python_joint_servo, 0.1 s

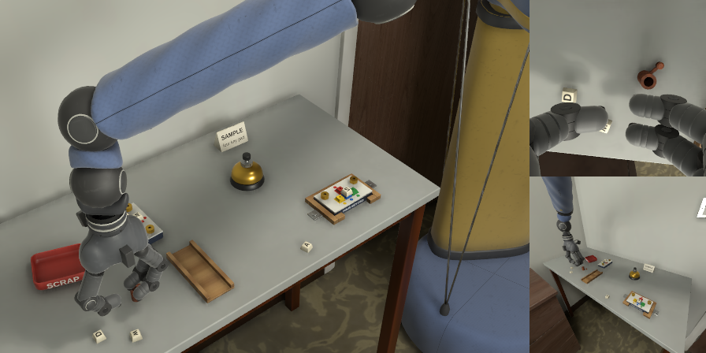R joints 89 38 121 57 63 17 44, 553 -997 54, -2 1 -100, -61 79 2, 17, tips 0 -21 159, 15 20 160, -15 19 160. Torso joints 811. Camera 1293 -825 919, -77 7 -64, 9 100 0
arm.servo_j([1.555, 0.655, 2.115, 0.988, 1.104, 0.293, 0.774])
arm.gripper.move(0.017)
arm.move_thumb(0.000, -0.021, 0.159)
arm.move_index(0.015, 0.020, 0.160)
arm.move_middle(-0.015, 0.019, 0.160)
torso.move(0.811)

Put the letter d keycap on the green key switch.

arm.servo_j([1.496, 0.752, 2.201, 0.766, 1.097, 0.365, 0.821])
arm.move_middle(-0.015, 0.019, 0.159)
torso.move(0.815)
